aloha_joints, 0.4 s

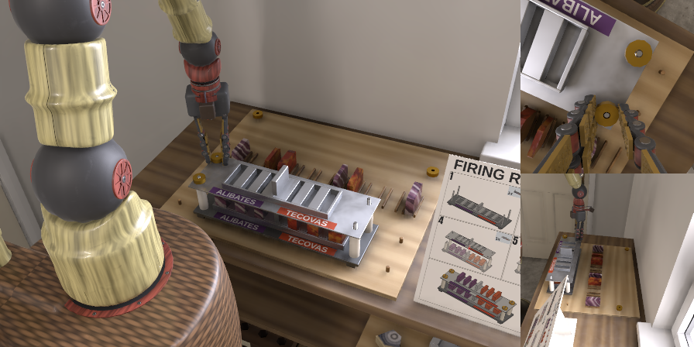R joints -13 18 41 95 0 26 166, 519 113 132, -1 0 -100, -45 89 0, 27. Torso joints 324. Base. Camera -388 -516 956, 67 38 -63, 44 -90 -8
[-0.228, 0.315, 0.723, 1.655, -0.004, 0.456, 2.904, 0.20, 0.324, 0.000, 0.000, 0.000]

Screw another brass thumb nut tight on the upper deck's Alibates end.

[-0.228, 0.314, 0.723, 1.656, 0.002, 0.454, 2.914, 0.28, 0.324, 0.000, 0.000, 0.000]
